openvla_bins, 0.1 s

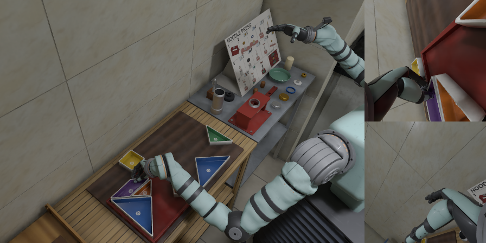R 360 -316 1118, -70 45 -55, -71 -54 46, 81, tips 13 -10 103, 18 89 104, 3 90 105. L -171 211 1123, -61 70 38, 22 60 -76, 0, tips 13 -32 105, 18 -45 106, 4 -45 105. Base. Camera 1015, 4 -68 -73

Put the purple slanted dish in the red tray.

128 128 128 128 128 128 255 128 128 128 128 128 128 128 128 128 128 127 127 128 128 128 8 128 129 128 128 127 128 128 127 128 128 128 128
